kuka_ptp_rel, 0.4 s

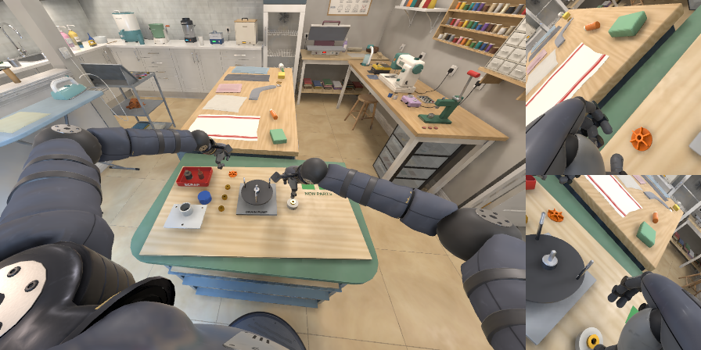R joints 77 9 -94 82 -131 56 -128, 576 98 121, 0 0 -100, 85 53 0, 59, tips 15 10 124, 24 83 125, 6 84 125, -10 41 65, -21 40 59. L joints 90 61 -116 82 67 -33 42, 620 420 104, 0 0 -100, -100 -7 0, 16, tips 17 -25 106, 17 -69 108, 7 -44 74, -10 -41 65, -22 -40 59. Torso joints 799. Base. Head 22 46. Camera 125 30 652, 65 26 -72, 38 -93 0

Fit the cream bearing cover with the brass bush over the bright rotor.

R: PTP_REL {A1 -4.51, A2 1.17, A3 -2.47, A4 -2.59, A5 -4.66, A6 -4.51, A7 1.84}
R: SET_little({little_x -0.5, little_y -1.1, little_z 0.8})
L: GRIP(16.2)
